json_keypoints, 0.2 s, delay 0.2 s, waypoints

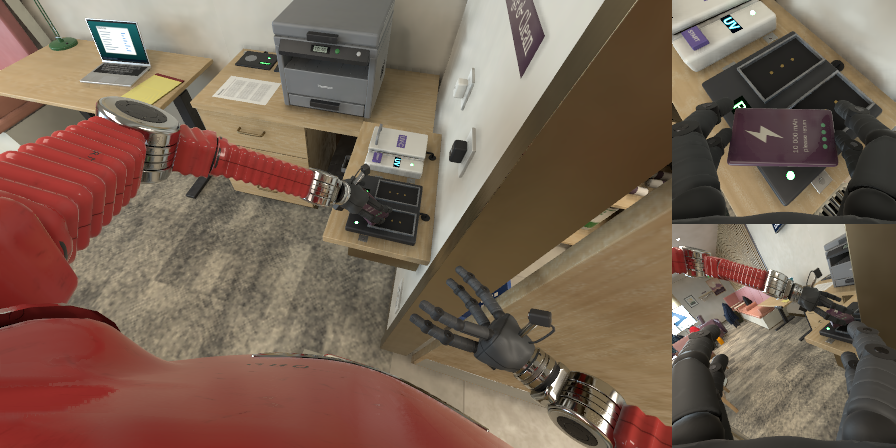R 296 -121 216, 52 85 -7, 76 -50 -41, 126, tips 18 -74 147, 18 74 147, -18 74 147, -18 -74 147. L 590 54 77, 55 -46 -70, -64 -77 0, 104, tips 18 60 147, 18 -60 147, -18 -65 146, -18 65 146. Camera 80 19 699, 54 15 -83, 27 -96 0
{"right": {"points": [232.8, -223.1, 224.5, 240.0, -84.5, 246.1, 351.0, -157.8, 185.9], "thumb": [18.4, -73.8, 146.7], "index": [18.4, 73.6, 146.7], "middle": [-18.4, 73.6, 146.7], "ring": [-18.4, -73.6, 146.7]}, "left": {"points": [524.2, 109.9, 160.9, 549.8, 6.9, 77.3, 629.7, 102.0, 76.9], "thumb": [18.4, 60.3, 146.7], "index": [18.4, -59.9, 146.7], "middle": [-18.4, -65.1, 145.7], "ring": [-18.4, 64.9, 145.8]}}

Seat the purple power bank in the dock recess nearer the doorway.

{"right": {"points": [232.4, -222.9, 224.2, 239.6, -84.2, 245.9, 350.7, -157.6, 185.7]}, "left": {"points": [508.7, 55.9, 160.8, 564.2, -34.3, 77.0, 611.9, 79.8, 77.2], "thumb": [18.4, 60.2, 146.7], "index": [18.4, -59.7, 146.6], "middle": [-18.4, -29.0, 146.6], "ring": [-18.4, 28.8, 146.7]}}
